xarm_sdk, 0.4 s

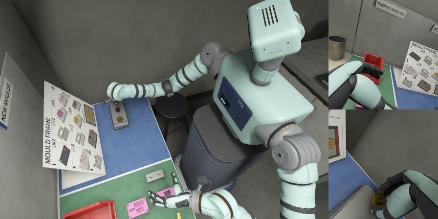R 524 -380 865, 0 2 -100, 8 -100 -2, 21, tips 12 20 105, 20 53 105, 6 55 106. L 439 165 1028, 21 -87 -44, -94 -30 15, 81, tips 13 10 103, 18 -89 104, 3 -89 105. Base. Camera 512 308 1682, -23 -54 -81, -94 34 4
right.set_servo_cartesian([524.5, -379.7, 865.3, -179.1, -0.3, 4.7])
right.set_gripper_position(222)
right.move_thumb(12.0, 20.5, 104.6)
right.move_index(19.7, 53.5, 104.8)
right.move_middle(5.6, 54.8, 106.2)
left.set_servo_cartesian([438.7, 164.7, 1028.5, 161.1, -62.0, -55.4])
left.set_gripper_position(850)
left.move_thumb(12.7, 10.3, 103.3)
left.move_index(17.8, -89.0, 104.3)
left.move_middle(3.4, -89.5, 105.3)
base.move(0.0, 0.0, 0.0)

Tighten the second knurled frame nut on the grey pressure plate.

right.set_servo_cartesian([523.0, -377.1, 865.5, -180.0, 0.1, -21.6])
right.set_gripper_position(61)
right.move_thumb(13.4, 30.8, 102.1)
right.move_index(19.3, 49.4, 103.9)
right.move_middle(5.1, 46.2, 102.9)
left.set_servo_cartesian([438.6, 165.1, 1028.5, 160.9, -62.1, -55.3])
base.move(0.2, 0.1, 0.0)
